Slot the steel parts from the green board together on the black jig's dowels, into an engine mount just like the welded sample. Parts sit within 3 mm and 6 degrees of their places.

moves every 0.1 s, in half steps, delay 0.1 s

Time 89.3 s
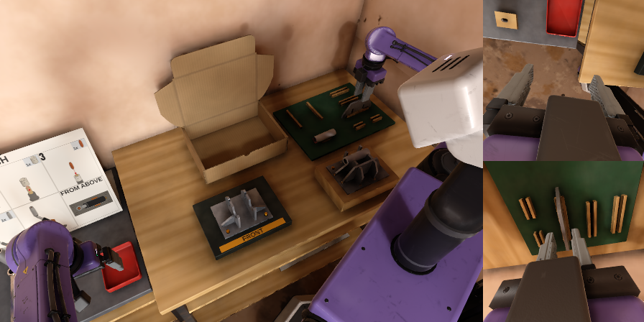C552 R596694469500600500456500590028e647644402 L410676310499599514592495538094e459601238

R500546502500498500491
R500540500
R500528500
hold
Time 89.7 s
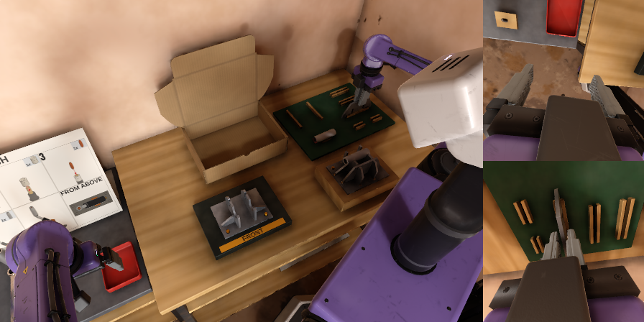C552 R596700469500600500455500589014e647644402 L410676310499599514592495538094e459601238

R500506500
hold
hold
hold
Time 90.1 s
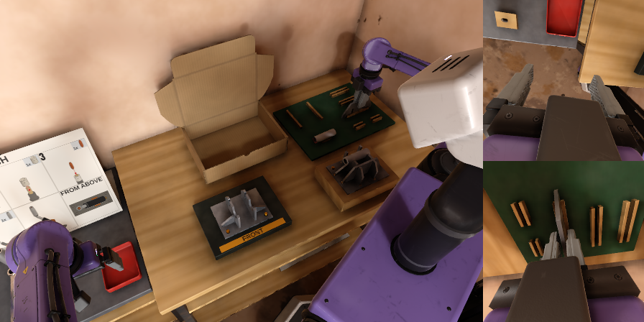C552 R596703469500600500455500589014e647644402 L410676310499599514592495538094e459601238

hold
R500500500500500500485
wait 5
R500488500
R498476498
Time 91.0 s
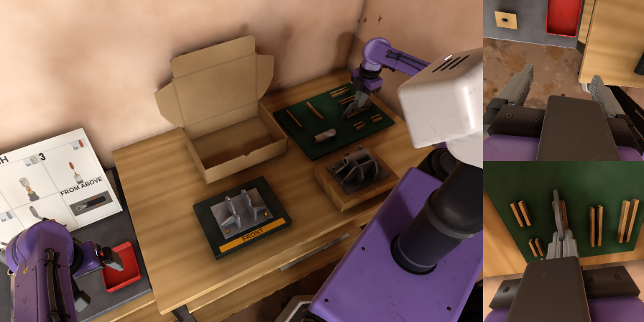C552 R596702469500600500455500589005e647644402 L410676310499599514592495538094e459601238

R492454492
R480438482
R455432457
R427438433500502500500
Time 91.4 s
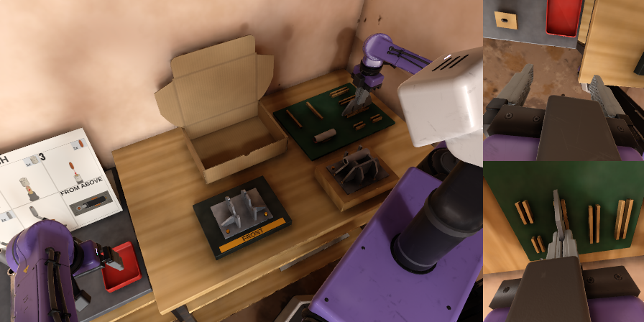C552 R595698469500600500455500589005e647644402 L410676311499599514592495538094e459601238

R405452411
R393464401
R389472397
R389476395
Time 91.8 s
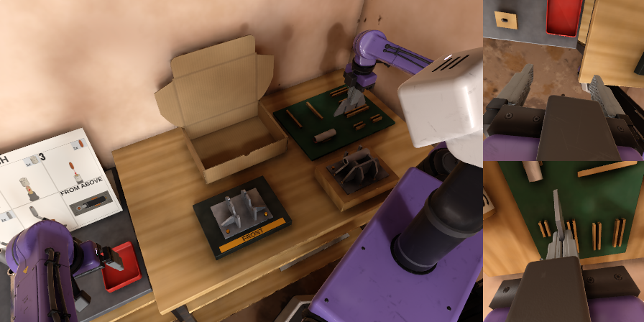C552 R585690459500600500456500590005e646644402 L410676311499599514592495538094e459601238

R387478395
R387478395
R387478395
R387478395
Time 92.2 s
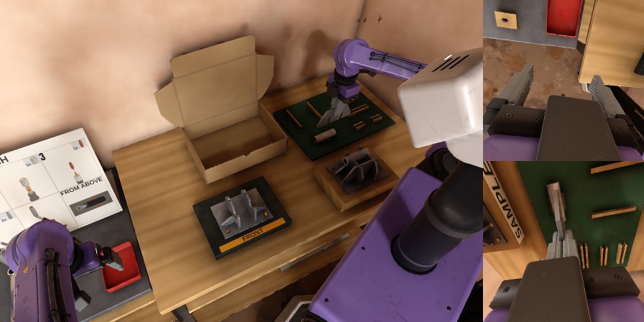C552 R566686441500600500456500590005e641642406 L410676311499599514592495538094e459601238

R387478393
R389478395e417482543
R389478395500502502500
R389478395
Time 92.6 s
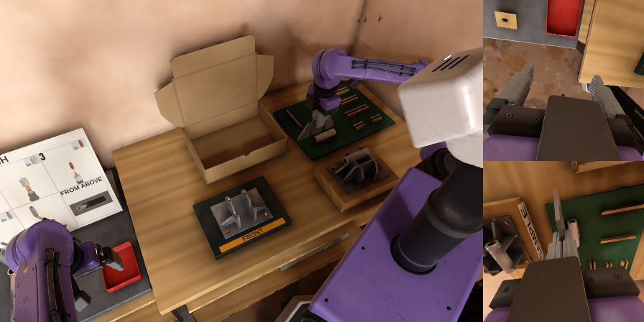C552 R548683425500600500456500590005e630639413 L410676311499599514592495538094e459601238

R389480395
R389478395
R389478395e374470518
R389478395
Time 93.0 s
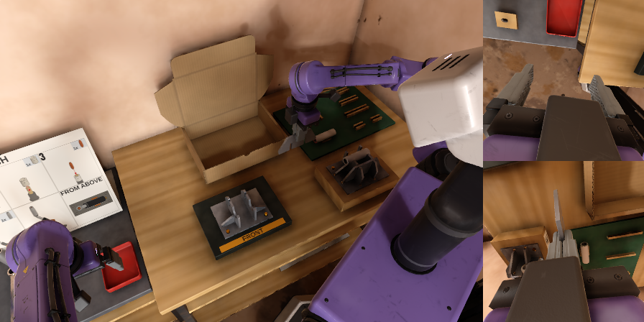C552 R533680411500600500457500590005e614635418 L410676311499599514592495538094e459600238

R387478395
R387478395e364466488
R387478397e364470478
R389478395498502502500e364472466
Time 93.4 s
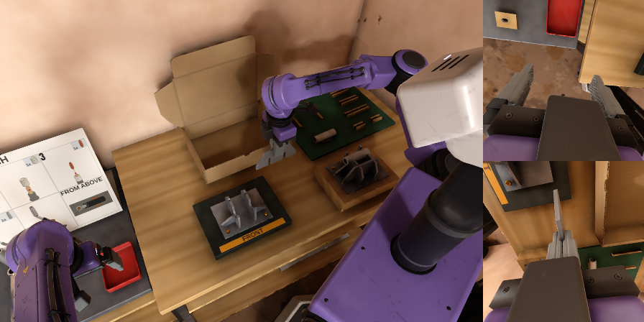C552 R514677393500600500457500590005e593629419 L410676311499599514592495538094e459601238

R389482395e367474456
R393490399e373480448
R409510415e397494455
R433528435e422510465
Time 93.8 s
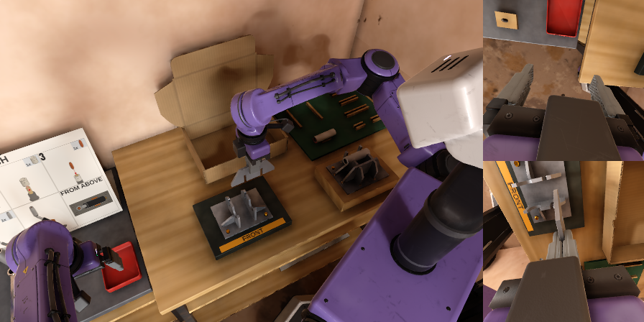C552 R497674377500600500457500590005e572625413 L410676310499599514592495538094e460601238

R460538461
R482538484
R494526496
hold
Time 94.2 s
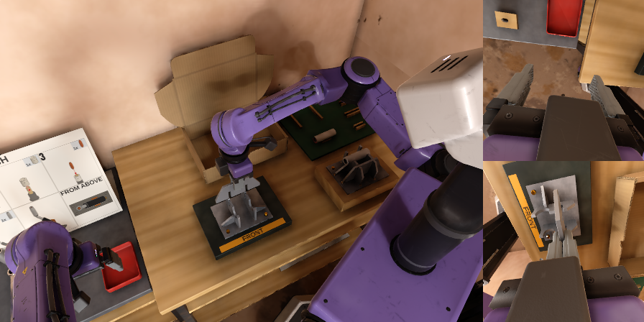C552 R488679368500600500457500590005e562627409 L410676310500599514592495538094e459601238

hold
hold
hold
hold
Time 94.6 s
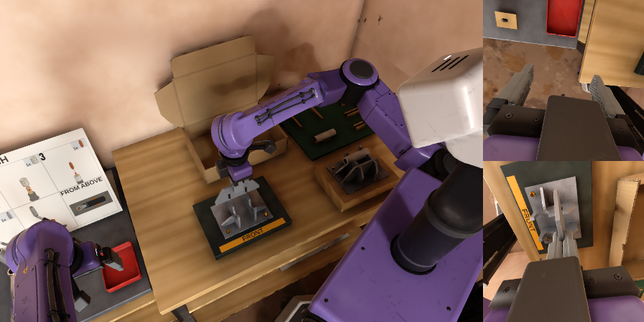C552 R488681368499600499457500590005e562628409 L410676310499599514592495538094e459601238

R502500500
R502504500502500500500
R502506500
R500506500
R500506500
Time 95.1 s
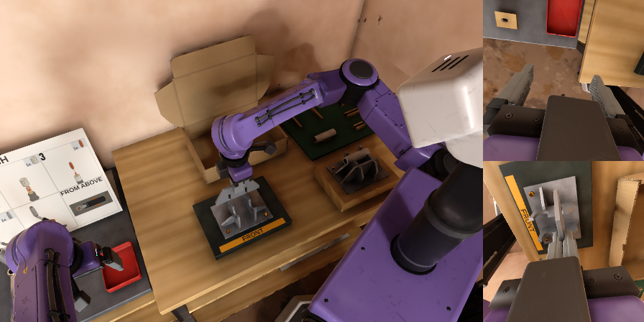C552 R488682368499600500457499590005e562628409 L410676310500599514592495538094e459601238

R500506500
R500510500
R502514500
R502520500
